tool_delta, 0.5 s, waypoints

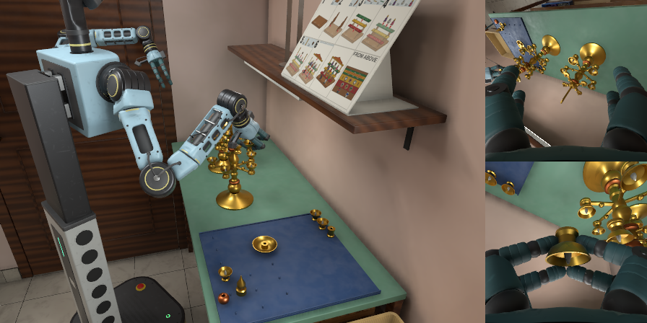R 35 479 1064, 31 83 46, -84 1 55, 15, tips 19 -14 109, 19 17 109, -19 8 105, -19 -8 105. L -353 362 1527, 41 81 -43, -7 50 87, 112, tips 19 66 131, 19 -66 131, -19 -66 131, -19 66 131. Base. Camera 782, 0 45 89, 100 1 0

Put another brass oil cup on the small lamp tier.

R343595459486480483485t500504498i500493496m500500500r500500500 L500500500 B500500500
